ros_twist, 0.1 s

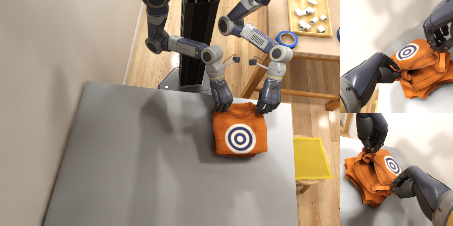R 406 27 905, 24 -2 -97, 93 30 23, 0, tips 18 39 124, 21 54 126, 4 51 125, -13 47 122, -28 49 109. L 428 177 906, 22 -17 -96, -94 22 -25, 0, tips 16 -45 124, 21 -59 126, 1 -52 125, -13 -48 122, -27 -51 110. Base. Camera 818 -230 1890, -39 3 -92, 11 99 -1

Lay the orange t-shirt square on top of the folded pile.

right_twist: {linear: {x: -0.018, y: 0.006, z: -0.037}, angular: {x: -0.01, y: -0.04, z: 0.00}}
right_gripper: {position: 0.000}
right_thumb: {thumb_x: 0.000, thumb_y: 0.000, thumb_z: 0.000}
right_index: {index_x: 0.000, index_y: 0.000, index_z: 0.000}
right_middle: {middle_x: 0.000, middle_y: 0.000, middle_z: 0.000}
right_ring: {ring_x: 0.000, ring_y: 0.000, ring_z: 0.000}
right_little: {little_x: 0.000, little_y: 0.000, little_z: 0.000}
left_twist: {linear: {x: -0.018, y: 0.000, z: -0.039}, angular: {x: 0.00, y: -0.04, z: -0.04}}
left_gripper: {position: 0.000}
left_thumb: {thumb_x: 0.000, thumb_y: 0.000, thumb_z: 0.000}
left_index: {index_x: 0.000, index_y: 0.000, index_z: 0.000}
left_middle: {middle_x: 0.000, middle_y: 0.000, middle_z: 0.000}
left_ring: {ring_x: 0.000, ring_y: 0.000, ring_z: 0.000}
left_little: {little_x: 0.000, little_y: 0.000, little_z: 0.000}
cmd_vel: {linear: {x: 0.000, y: 0.000}, angular: {z: 0.00}}
